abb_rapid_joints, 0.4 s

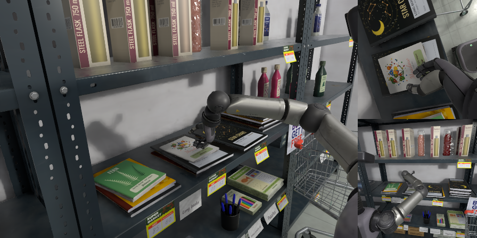R joints 112 41 84 86 80 83 23, 631 -163 99, 89 14 -44, -36 -37 -85, 27, tips 12 19 104, 18 59 105, 3 59 105, -10 60 102. Torso joints 594. Base. Camera 58 463 459, 68 -66 -32, -71 -71 -5
MoveAbsJ [111.9,41.5,84.2,86.0,80.1,83.2,23.4], vmax, fine, tool0;
g_MoveTo 27.1;
Set_thumb [12.2,19.3,104.2];
Set_index [17.6,58.7,105.0];
Set_middle [3.4,59.2,105.0];
Set_ring [-10.4,59.6,102.3];
Set_torso [593.5];
Set_base [0.0,0.0,0.0];

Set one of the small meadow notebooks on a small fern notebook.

MoveAbsJ [109.4,29.2,78.0,63.2,74.1,72.9,-26.3], vmax, fine, tool0;
g_MoveTo 27.4;
Set_thumb [12.2,19.0,104.6];
Set_index [17.6,58.8,104.9];
Set_middle [3.4,59.5,105.0];
Set_base [-0.2,0.0,0.0];
